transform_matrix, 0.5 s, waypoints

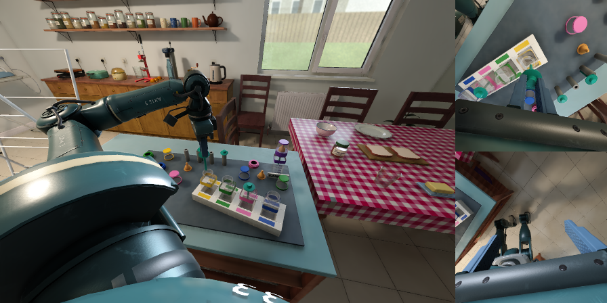R 393 -276 476, 0 0 -100, 0 -100 0, 110. L 323 420 230, 1 1 -100, 40 92 1, 17. Base. Head 46 36. Camera 90 63 531, 56 58 -59, 72 -69 0
right matrix: 1.000 0.000 0.000 0.393 0.000 -1.000 0.000 -0.276 0.000 0.000 -1.000 0.476; gripper: 0.110
left matrix: -0.916 0.402 0.010 0.323 0.402 0.915 0.011 0.420 -0.005 0.014 -1.000 0.230; gripper: 0.017
base: 0.000 0.000 0.000
head: 0.805 0.629

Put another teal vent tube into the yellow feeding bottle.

right matrix: 1.000 0.000 0.000 0.393 0.000 -1.000 0.001 -0.276 0.000 -0.001 -1.000 0.475
left matrix: -0.916 0.401 0.003 0.322 0.401 0.916 0.003 0.412 -0.001 0.004 -1.000 0.167; gripper: 0.015
base: 0.000 0.000 -0.001
